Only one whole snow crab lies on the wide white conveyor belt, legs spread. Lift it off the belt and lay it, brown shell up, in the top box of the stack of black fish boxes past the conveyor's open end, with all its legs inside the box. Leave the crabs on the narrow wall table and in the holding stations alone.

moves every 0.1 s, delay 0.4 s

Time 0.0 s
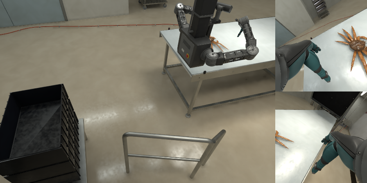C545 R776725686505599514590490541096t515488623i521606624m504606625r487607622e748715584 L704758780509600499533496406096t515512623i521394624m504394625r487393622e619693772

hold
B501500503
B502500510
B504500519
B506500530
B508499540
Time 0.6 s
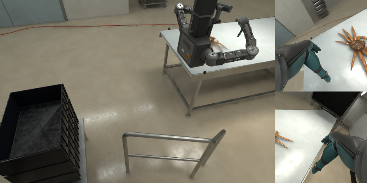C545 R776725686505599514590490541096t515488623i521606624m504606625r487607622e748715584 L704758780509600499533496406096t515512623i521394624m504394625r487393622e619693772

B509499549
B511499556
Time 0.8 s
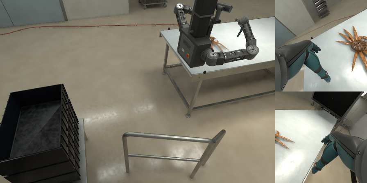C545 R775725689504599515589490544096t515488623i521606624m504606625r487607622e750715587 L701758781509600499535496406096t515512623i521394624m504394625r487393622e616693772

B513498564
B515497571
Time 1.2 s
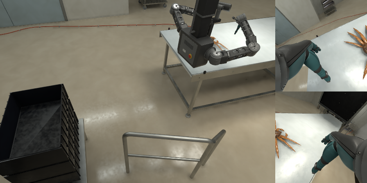C545 R771725707502599515583490555096t515488623i521606624m504606625r487607622e759715602 L685758789510600500547496412096t515512623i521394624m504394625r487393622e603693768

B517494583
B517492585
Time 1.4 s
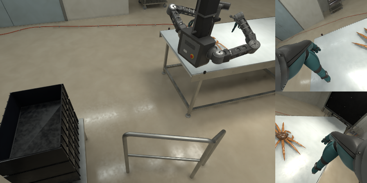C545 R767725720501599515577490563096t515488623i521606624m504606625r487607622e766715615 L673758793510600501556496417096t515512623i521394624m504394625r487393622e593693764

B516492586
B516491585
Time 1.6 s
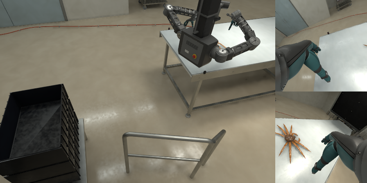C545 R760725735499599515569490571096t515488623i521606624m504606625r487607622e771715629 L659758796509600502565496424096t515512623i521394624m504394625r487393622e582693758

B515490583
B514490579
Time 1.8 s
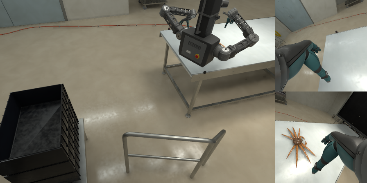C545 R752725748497599515560490579096t515488623i521606624m504606625r487607622e775715645 L644758796509600504574496432096t515512623i521394624m504394625r487393622e573693749

B512490575
B510490570
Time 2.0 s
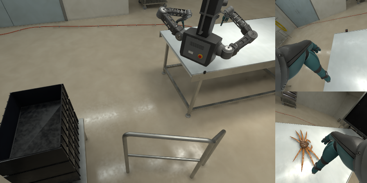C545 R741724760496599514550490586096t515488623i521606624m504606625r487607622e778715661 L628758795509600505581496442096t515512623i521394624m504394625r487393622e564693739

B509491563
B507492555
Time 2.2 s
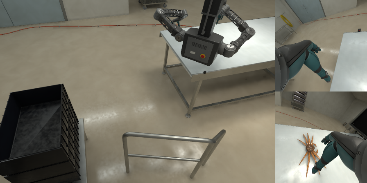C545 R731725769494599514539490591096t515488623i521606624m504606625r487607622e778715675 L615758791508600506588496452096t515512623i521394624m504394625r487393622e557693728

B506492547
B504494538
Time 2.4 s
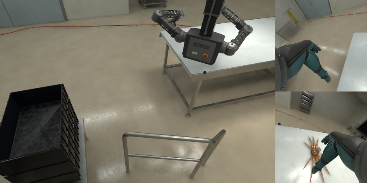C545 R720724777493599513530490595096t515488623i521606624m504606625r487607622e778715687 L603758786507600506592496461096t515512623i521394624m504394625r487393622e551693717

B503496528
B502497518
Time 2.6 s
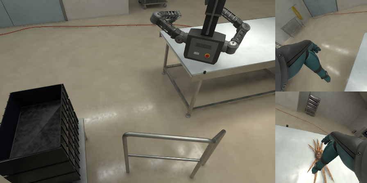C545 R712724781492599512522490597096t515488623i521606624m504606625r487607622e776715697 L593758781507600507595496469096t515512623i521394624m504394625r487393622e548693708

B501498509
hold
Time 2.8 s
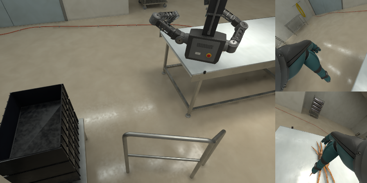C545 R705725784491599512516490598096t515488623i521606624m504606625r487607622e774715704 L587758777506600507597496475096t515512623i521394624m504394625r487393622e546693702

hold
hold
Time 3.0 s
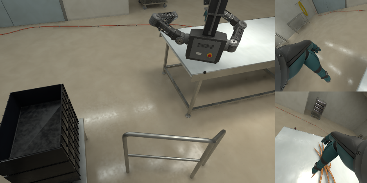C545 R702725785490599512513490599096t515488623i521606624m504606625r487607622e773715707 L584758775506600507597496477096t515512623i521394624m504394625r487393622e546693698

hold
hold
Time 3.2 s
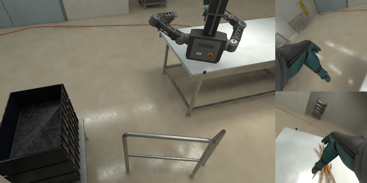C545 R702725785490599512513490599096t515488623i521606624m504606625r487607622e773715708 L584758774506600507597496478096t515512623i521394624m504394625r487393622e546693698

Rt500499500i500501500
Rt500494498i500507497m500504498r500502499
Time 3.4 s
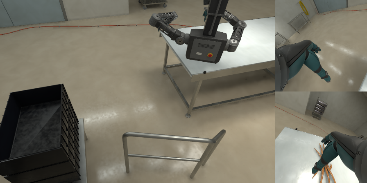C545 R701725785490599512513490599096t515488623i521606624m504606625r487607622e773715708 L584758774506600507597496478096t515512623i521394624m504394625r487393622e546693698

Rt499486493i500517490m500512493r500508496
Rt500480487i500522485m500519487r500514491
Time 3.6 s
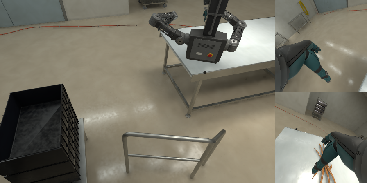C545 R702725785490599512513490599096t515488623i521606624m504606625r487607622e773715708 L584758774506600507597496478096t515512623i521394624m504394625r487393622e546693698

Rt501482486m500519486r500516489
Rt498489490i500510490m500513490r500516488
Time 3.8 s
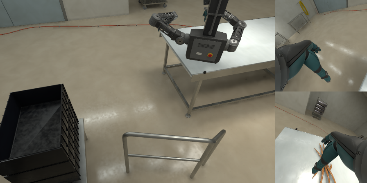C545 R702725785490599512513490599096t515487623i521606624m504607625r487607621e773715708 L584758774506600507597496478096t515512623i521394624m504394625r487393622e546693698

Rt500495494i500505494m500506494
Rm500502498r500506494
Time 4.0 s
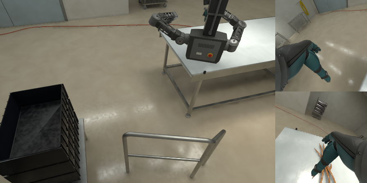C545 R702725785490599512513490599096t515475617i521620618m504617619r487614618e773715708 L584758774506600507597496478096t515512623i521394624m504394625r487393622e546693698

hold
R504505502500502501500
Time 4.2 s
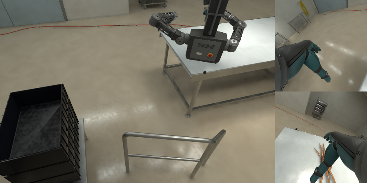C545 R702725785490599512513490599096t515465608i521627610m504628610r487624610e773715708 L584758774506600507597496478096t515512623i521394624m504394625r487393622e546693698

R513516506501505502500
R523527510503509504500
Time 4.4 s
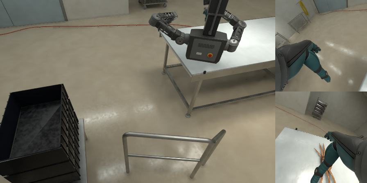C545 R702725785490599512513490599096t515464606i521630607m504630608r487630606e773715708 L584758774506600507597496478096t515512623i521394624m504394625r487393622e546693698

R529534512504513505500
R531535512505515507500
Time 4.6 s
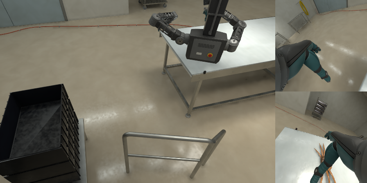C545 R702725786490599512514490598096t515464606i521630607m504630608r487630604e774715707 L584758774506600507597496478096t515512623i521394624m504394625r487393622e546693698

R530534512505517507500
R528532511505517507500
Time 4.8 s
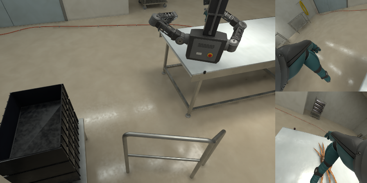C545 R706730788488598514520488597096t515464606i521630607m504630608r487630604e777718706 L584758774506600507597496478096t515512623i521394624m504394625r487393622e546693698

R526531511506517508500
R525530510506517508500
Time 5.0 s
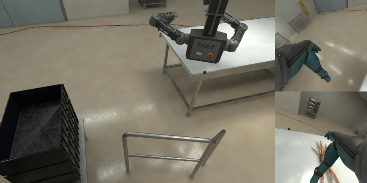C545 R712737791485597519531486594096t515464606i521630607m504630608r487630604e781723704 L584758774506600507597496478096t515512623i521394624m504394625r487393622e546693698

R524529510505518507500
R523527510505517507500
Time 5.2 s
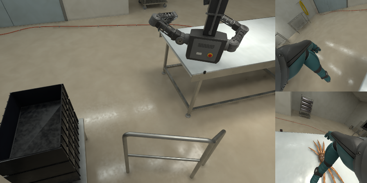C545 R718744793483596524543485589096t515464606i521630607m504630608r487630604e784727702 L584758774506600507597496478096t515512623i521394624m504394625r487393622e546693698

R523528510505517507500
R523528509505517507500
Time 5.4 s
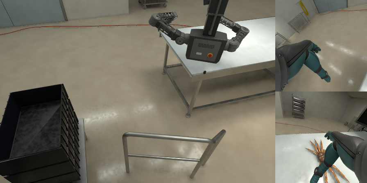C545 R723750796480593530554484583096t515464606i521630607m504630608r487630604e786731700 L584758774506600507597496478096t515512623i521394624m504394625r487393622e546693698

R523528509505518507500
R524528510506518507500
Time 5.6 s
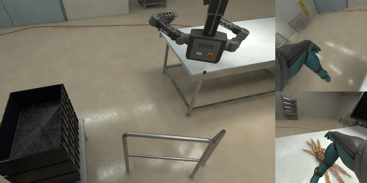C545 R728756798480591536565485575096t515464606i521630607m504630608r487630604e787734700 L584758774506600507597496478096t515512623i521394624m504394625r487393622e546693698

R524529510506517507500
R525531510505517507500
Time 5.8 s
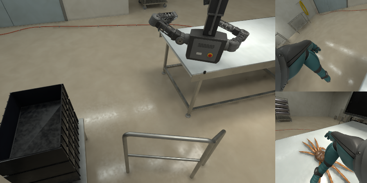C545 R733761800480589541574486566096t515464606i521630607m504630608r487630604e787738699 L584758774506600507597496478096t515512623i521394624m504394625r487393622e546693698

R526532511505517508500
R526532512505516507500e497512499
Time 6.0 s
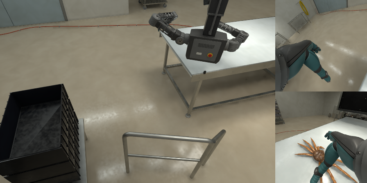C545 R738767803481586547583488555096t515464606i521630607m504630608r487630604e787741698 L584758774506600507597496478096t515512623i521394624m504394625r487393622e546693698

R526531511505514506500e497506501
R525529511504512505500e497499503
